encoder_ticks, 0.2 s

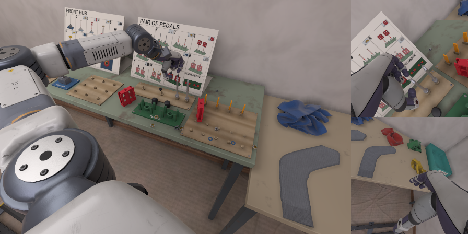R joints 62 101 -41 120 -89 72 -156, 425 -440 254, 0 0 -100, 100 0 0, 96, tips 15 -12 123, 21 106 124, 4 106 125, -13 107 122, -28 104 102. L joints 91 93 -91 101 83 -45 14, 524 519 140, 14 -6 -99, -99 -5 -14, 17, tips 17 -23 106, 17 -67 108, 6 -44 75, -10 -40 67, -21 -39 60. Torso joints 677. Base. Head 47 46. Camera 105 59 534, 47 51 -72, 74 -68 0
2756,3194,1578,3417,1031,2863,276,96,15,-12,123,21,106,124,4,106,125,-13,107,122,-28,104,102,3079,3106,1010,3197,2996,1541,2212,17,17,-23,106,17,-67,108,6,-44,75,-10,-40,67,-21,-39,60,677,0,0,2048,2588,2569

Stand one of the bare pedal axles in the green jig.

2756,3195,1577,3417,1031,2862,276,96,15,-12,123,21,106,124,4,106,125,-13,107,122,-28,104,102,3080,3047,1025,3164,2898,1466,2321,14,17,-24,106,17,-66,108,6,-44,75,-10,-40,67,-21,-39,60,677,0,0,2048,2587,2569
